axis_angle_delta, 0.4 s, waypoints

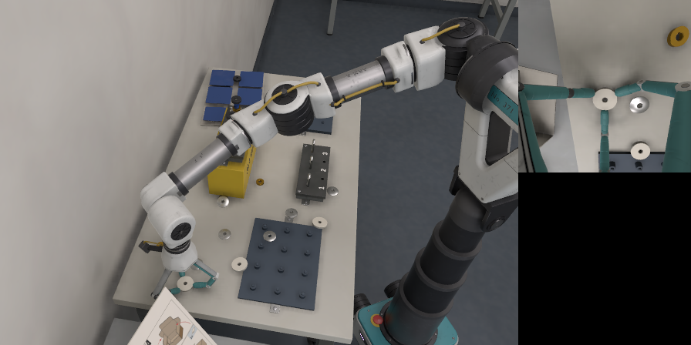R 698 -146 -20, 0 0 -100, -87 -50 0, 39, tips 0 -25 167, 23 13 168, -23 13 168. Base. Camera 743 461 1063, -25 -63 -74, -94 35 2

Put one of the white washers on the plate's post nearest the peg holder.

position: -0.1 -0.1 0.2; rotation: -0.39 0.23 -0.89 0.5; gripper: 2.0; thumb: 0.0 0.2 -0.2; index: -0.5 -0.3 -0.3; middle: 0.5 -0.3 -0.3
base: 0.0 -0.1 0.0
